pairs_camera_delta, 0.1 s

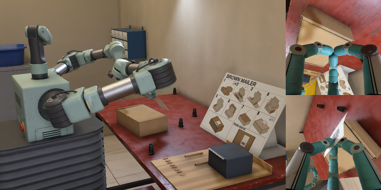R 42 2 1547, 53 46 71, -57 82 -10, 0, tips 0 -8 147, 5 3 147, -6 4 146. L -75 -11 1778, 27 96 11, 3 -13 99, 3, tips 0 10 133, 9 -5 133, -8 -5 133. Base. Camera 604, -3 -96 -26

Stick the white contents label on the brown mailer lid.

R: position x=-41 y=-8 z=+58 rotation rx=+0.8 ry=+0.2 rz=-0.9 thumb thumb_x=+0 thumb_y=+11 thumb_z=-6 index index_x=-15 index_y=-9 index_z=-10 middle middle_x=+12 middle_y=-7 middle_z=-8 | L: position x=+0 y=+0 z=+0 grip=-1 thumb thumb_x=+0 thumb_y=+0 thumb_z=+0 index index_x=+0 index_y=+0 index_z=+0 middle middle_x=+0 middle_y=+0 middle_z=+0 | base forward=+0 left=+0 turn_left=+0.0
